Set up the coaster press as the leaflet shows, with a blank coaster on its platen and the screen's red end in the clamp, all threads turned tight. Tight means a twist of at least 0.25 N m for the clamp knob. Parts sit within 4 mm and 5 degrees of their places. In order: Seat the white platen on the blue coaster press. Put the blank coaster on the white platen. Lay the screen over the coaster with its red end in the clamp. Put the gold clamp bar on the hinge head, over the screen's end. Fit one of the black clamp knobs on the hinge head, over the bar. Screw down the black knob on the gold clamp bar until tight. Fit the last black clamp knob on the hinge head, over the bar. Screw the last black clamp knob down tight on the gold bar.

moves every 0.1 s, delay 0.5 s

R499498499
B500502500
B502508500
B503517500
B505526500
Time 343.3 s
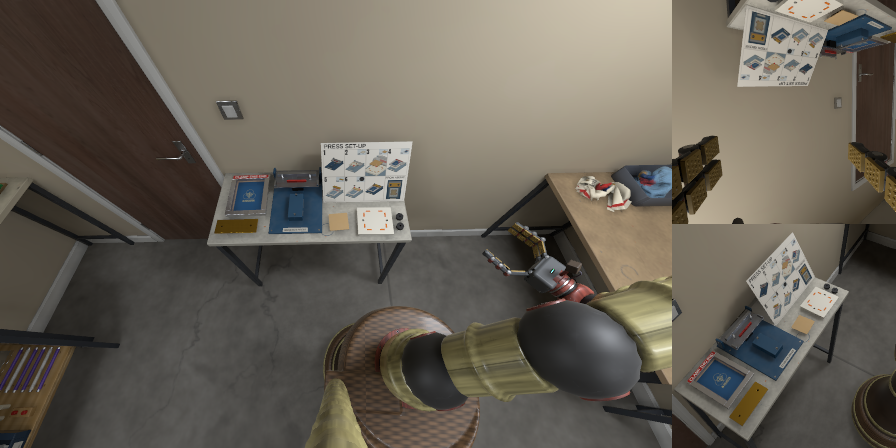C561 R627671332440507580420499440132e629569267

B506533500
R496498499 B508541499
B509548499
B510553499
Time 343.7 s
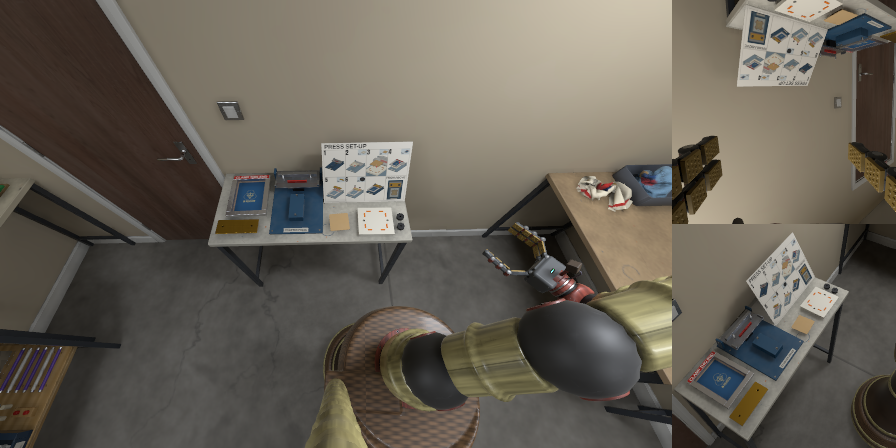C561 R626671332440507579420499440132e628569267

B510558500
B511563500
B512566499
B513568499
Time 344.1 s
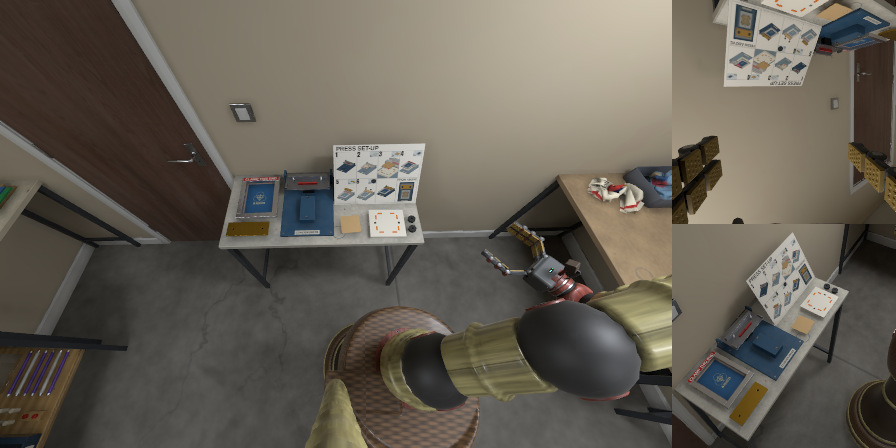C561 R626671332440507579420499440132e630569267

B513569499
B513569499
B512568499
B512567500
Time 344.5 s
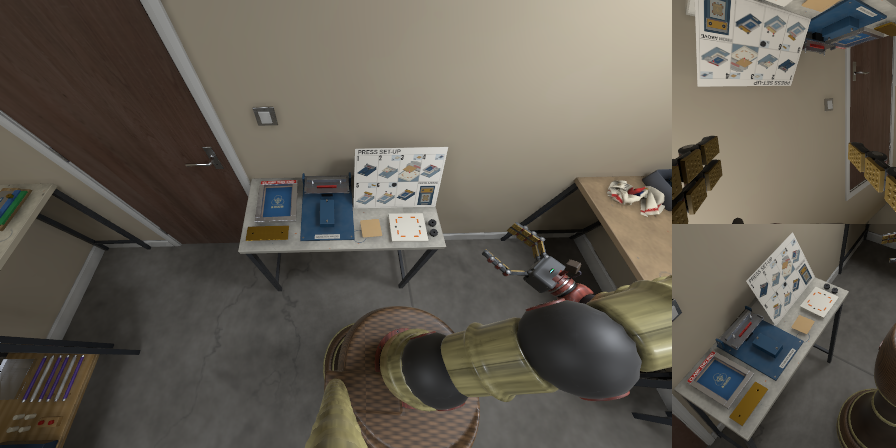C561 R626671332440507579420499440132e632569266

B512564500
B511559499
B510553499
B509548500
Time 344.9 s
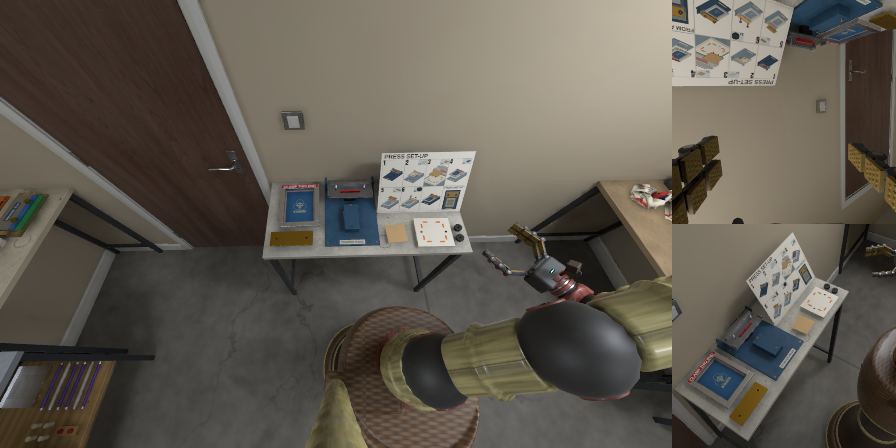C561 R627671332440507579420499440132e633569266

B507542500
B506534499
B505526499
B503518500
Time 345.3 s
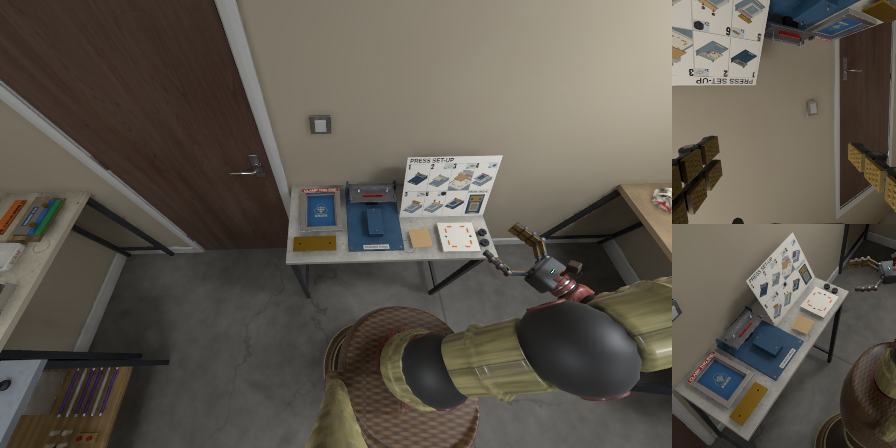C561 R628671332440507580420499440132e633569266

B501509500
hold
hold
hold
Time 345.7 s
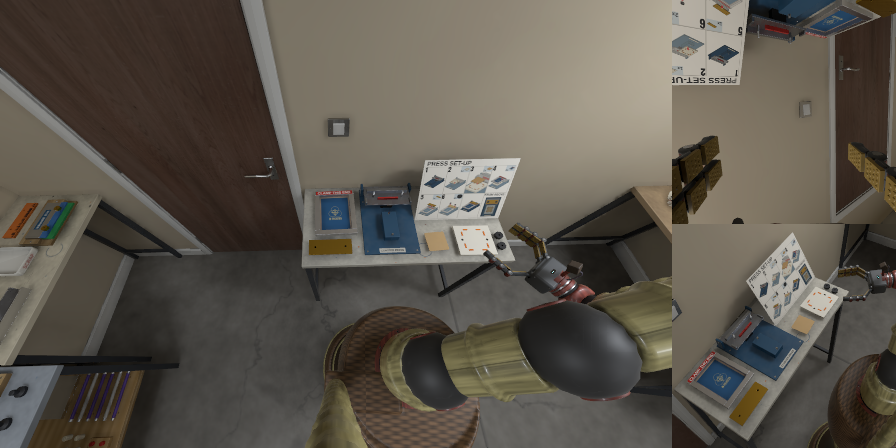C561 R628671332440507580420499440132e632569266

hold
hold
hold
hold
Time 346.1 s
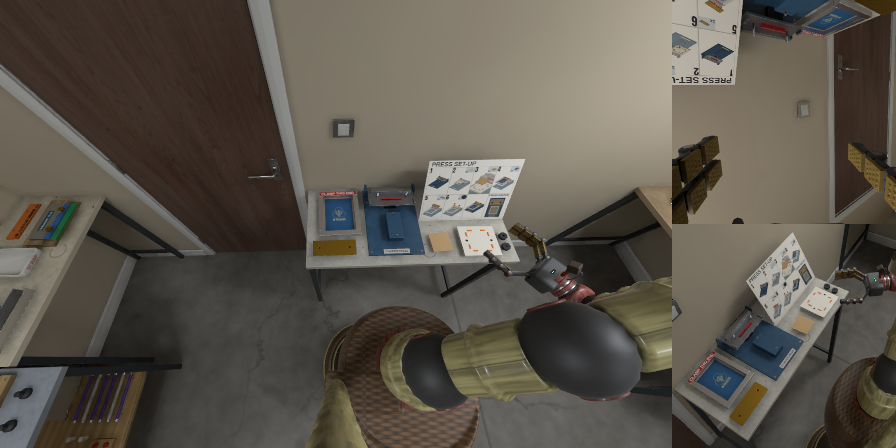C561 R628671332440507580420499440132e630570266

hold
hold
R498500499
R495505499498498498500
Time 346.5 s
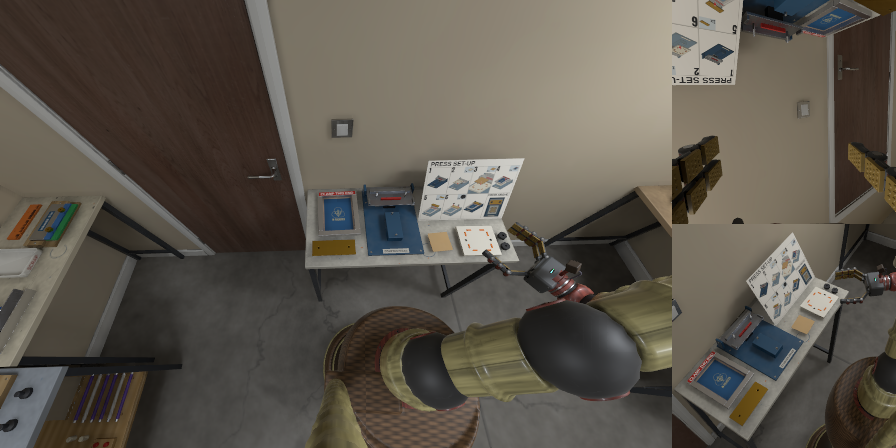C561 R627671332440507580420499440132e629569267

R492513500496496496500
R490521500494495493500
R488529499492493491500
R488535497491491489500
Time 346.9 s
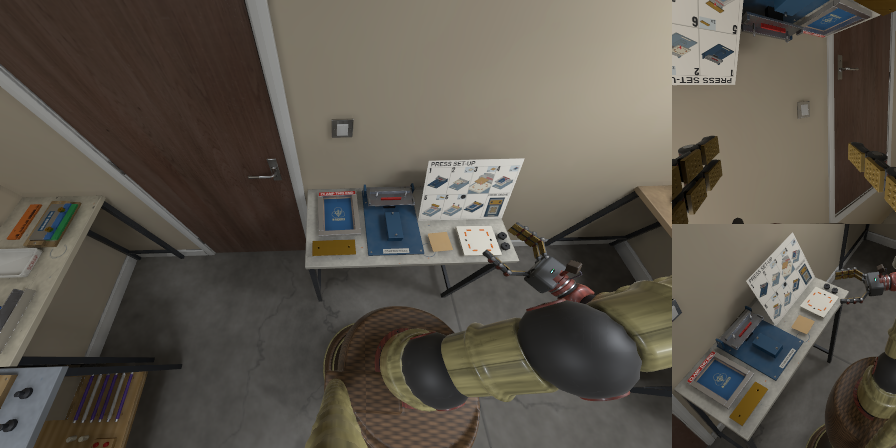C561 R627671332440507580420499440132e629569267

R488542494490490486500
R490547492489488483500
R493552489488486480500
R498555487488484477500
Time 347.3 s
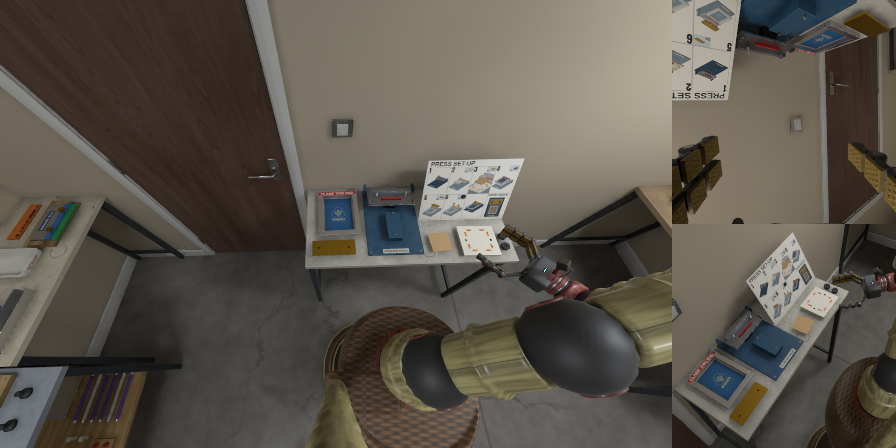C561 R624679332436517575424501435132e629570269

R504556486489482475500
R513556485489480472500
R522554487491478470500
R531549491493477468500
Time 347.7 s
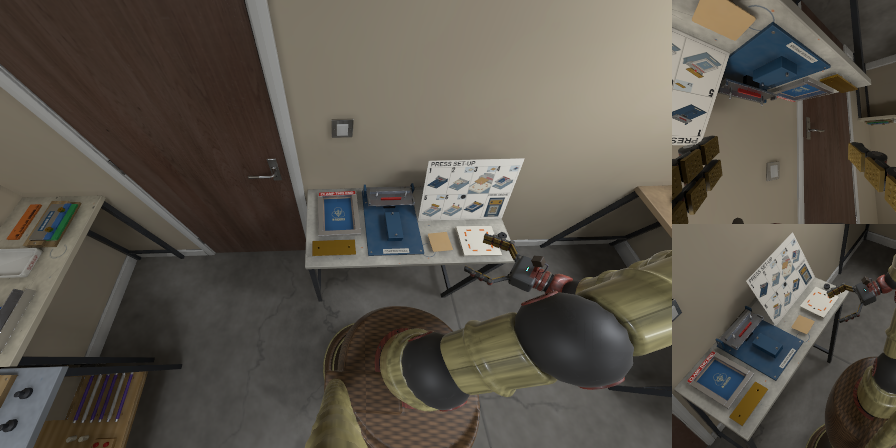C561 R620699330431541559437505422132e629573274

R539544497495476467500
R545537505497476466500
R548529514499476466500
R548520523501477467500
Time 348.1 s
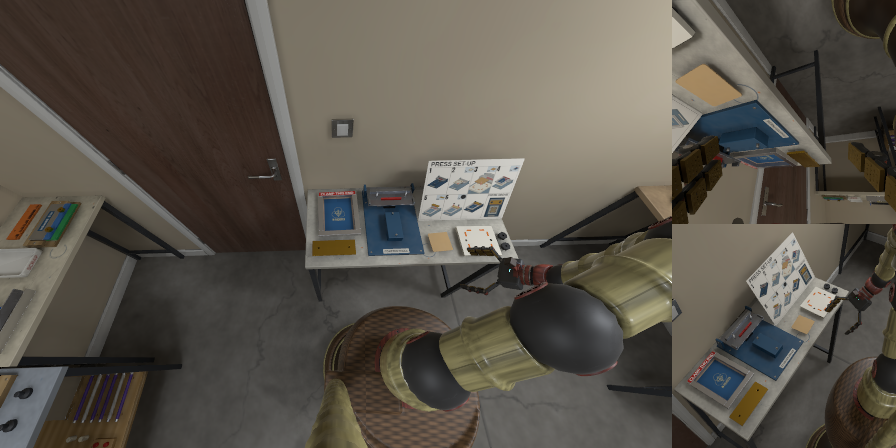C561 R624724324440573531465511407132e628576282

R545513529503479468500
R540506533506481470500
R534499536508484473500
R527494536509487475500
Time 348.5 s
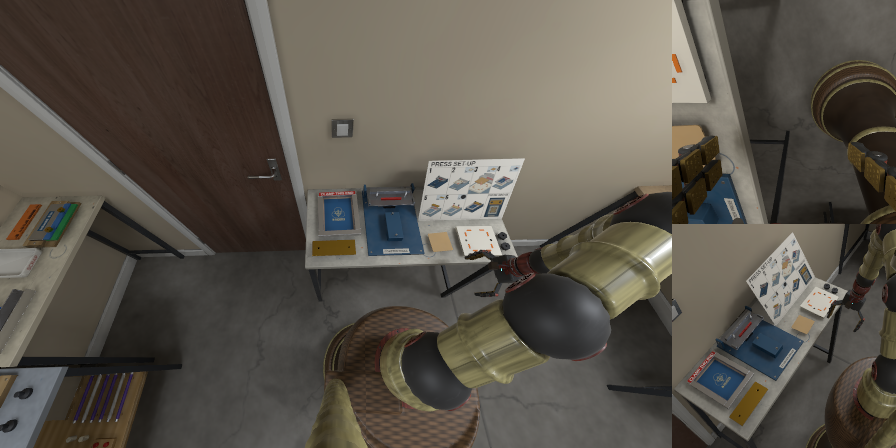C561 R642743324473596510506512401132e625580292

R519490535511489478500
R512488533512490481500
R507485532512491483500
R504485530512493486500
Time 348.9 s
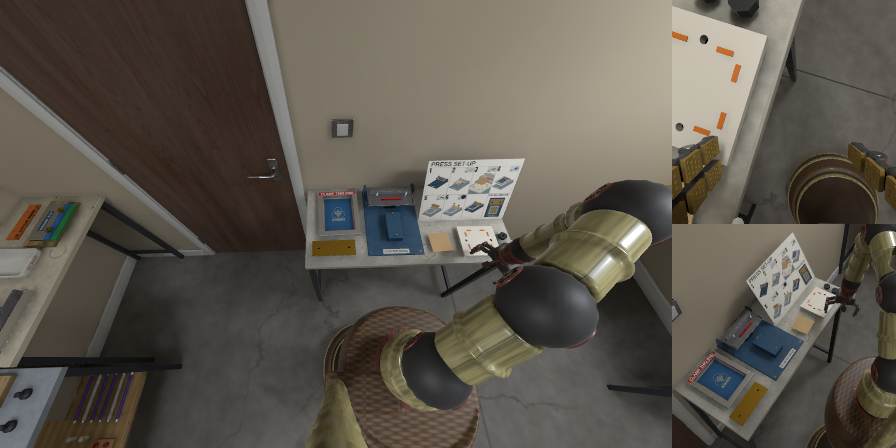C561 R661749337513598514541508409132e620584300

R500484527512494488500
R497484523511494490500
R494485519510494492500
R494486516508495493500
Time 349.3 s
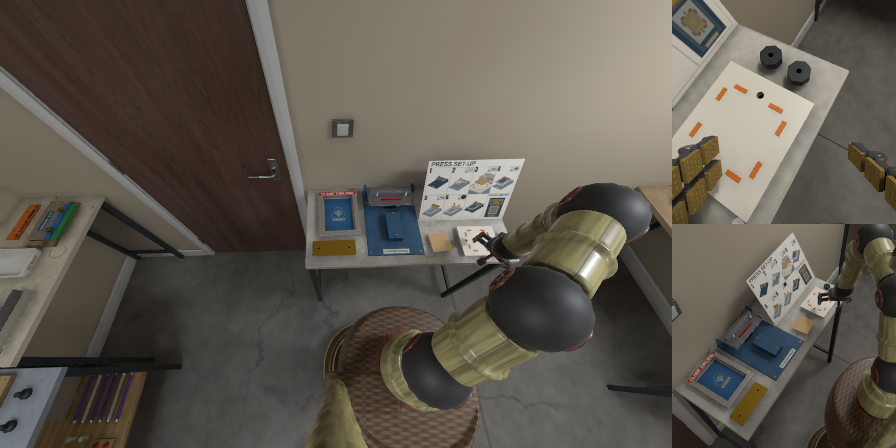C561 R669746353537587532557506418132e613588303

R494489513507496495500
R496491510505497496500
R497494505503498498500
R498496501502499499500
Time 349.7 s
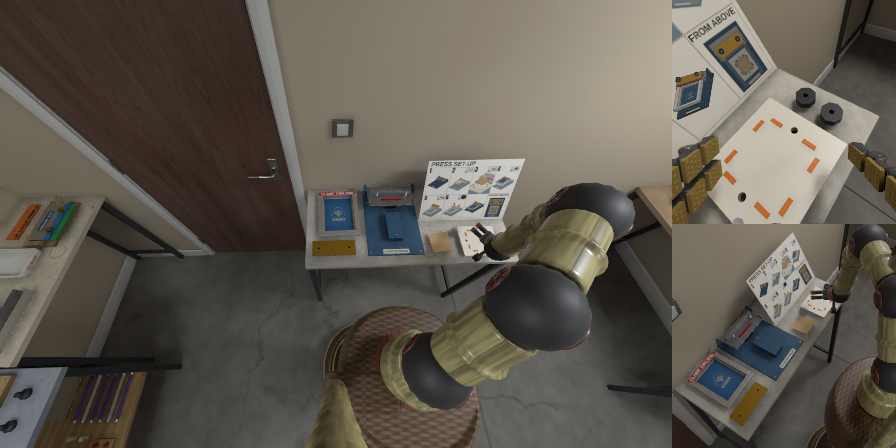C561 R669740365547573550566508426132e610590304

hold
hold
hold
hold
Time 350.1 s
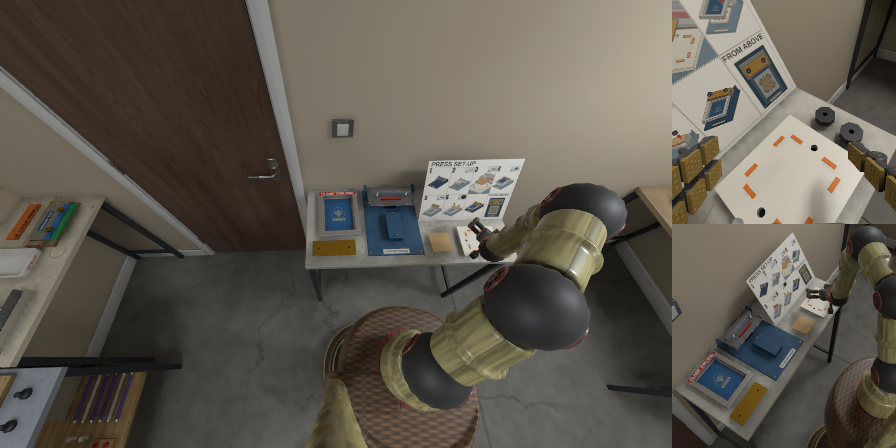C561 R667736370549565558571509430132e609592305

hold
R498497499
R498496498
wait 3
R499504499500500500489
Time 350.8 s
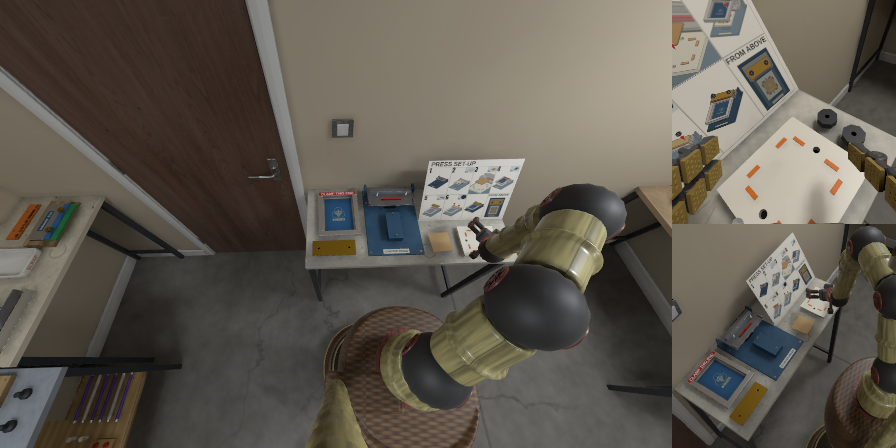C561 R667736371549564559571510431132e609592305

R500510499500500500477
R500513499
R500512500501500500464
R500512499
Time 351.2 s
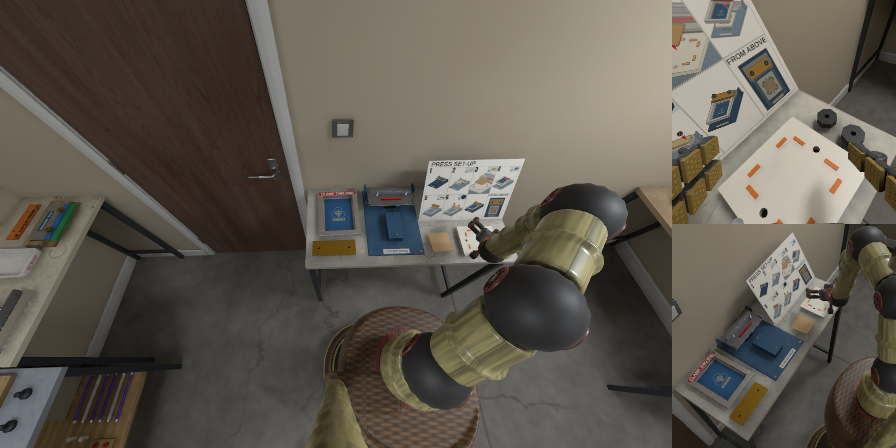C561 R667735370549564559571510431132e609591305

R500513498500501500461
R500513499
R499515499
R499515499
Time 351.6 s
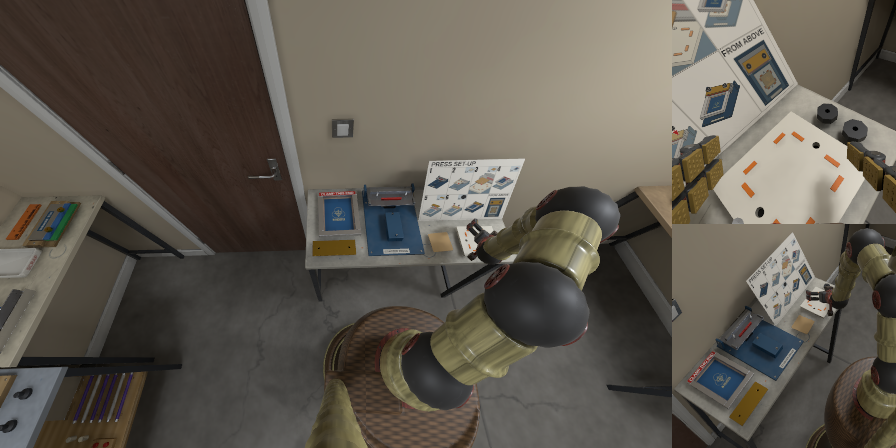C561 R667740371549564559571510431128e610595306

R499513499
R499506499
hold
R498502498500500501497
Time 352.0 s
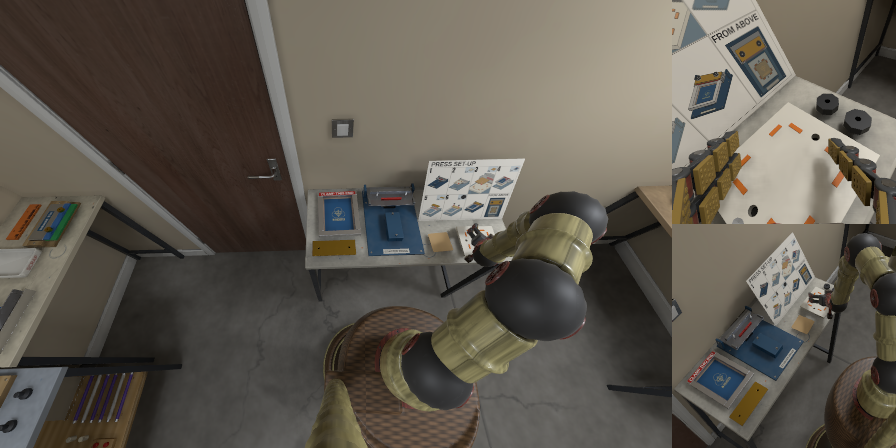C561 R667747370549564559571511430094e612601308

R498502498500500501496
R498502498500500501508
hold
hold
